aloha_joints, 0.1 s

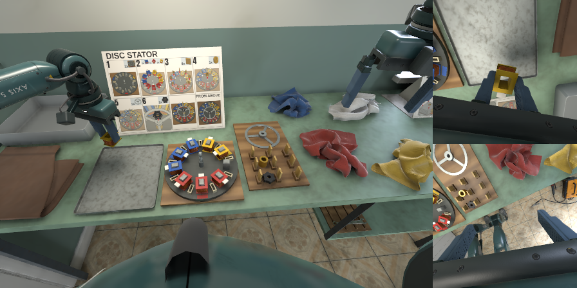R joints -14 124 21 107 -57 84 -140, 390 -366 298, 0 0 -100, -25 -97 0, 110. L joints 88 43 -90 80 -92 88 13, 541 263 127, 1 0 -100, 41 91 1, 33. Torso joints 380. Base. Camera 109 -8 509, 69 -7 -72, -11 -99 0
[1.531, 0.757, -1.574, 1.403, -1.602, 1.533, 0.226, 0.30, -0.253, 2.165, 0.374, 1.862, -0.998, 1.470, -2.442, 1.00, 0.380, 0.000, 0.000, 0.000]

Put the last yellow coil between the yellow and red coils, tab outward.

[1.553, 0.662, -1.600, 1.469, -1.583, 1.533, 0.140, 0.20, -0.248, 2.168, 0.372, 1.859, -0.994, 1.472, -2.445, 1.00, 0.378, 0.000, 0.000, 0.000]
